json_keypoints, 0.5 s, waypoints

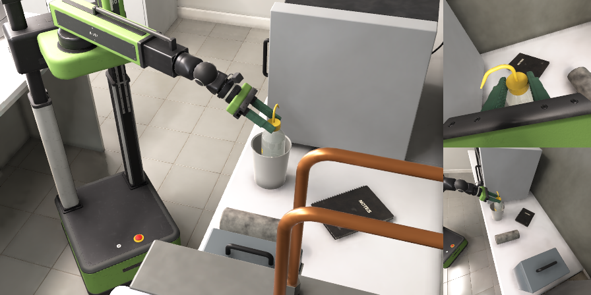R 794 392 1239, 67 56 -50, 64 -77 0, 41. Camera 1933 -333 2310, -68 33 -65, 45 89 -3
{"arm": {"points": [713.7, 325.0, 1299.0, 774.0, 415.3, 1239.4, 813.3, 368.2, 1239.3]}}

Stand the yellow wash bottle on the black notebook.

{"arm": {"points": [717.7, 327.5, 1384.8, 780.0, 413.7, 1323.3, 813.6, 373.4, 1323.3]}}
